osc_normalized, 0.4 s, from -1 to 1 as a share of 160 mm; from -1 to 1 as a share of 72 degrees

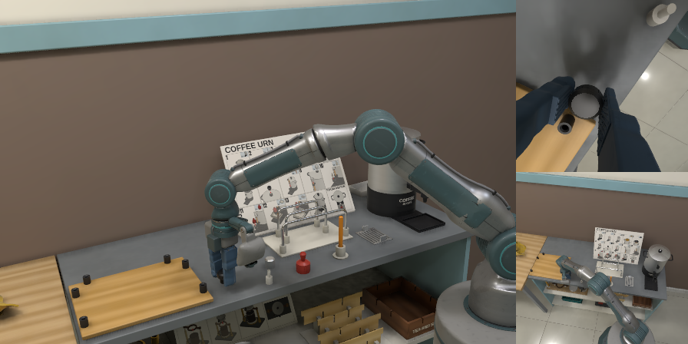R 362 582 862, 1 0 -100, -96 -27 -1, 34. Base. Camera -736 950 1550, 87 -37 -33, -40 -92 -4

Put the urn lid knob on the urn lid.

[0.154, -0.462, 0.285, 0.000, -0.004, 0.060, 0.47, 0.000, 0.000, 0.000]
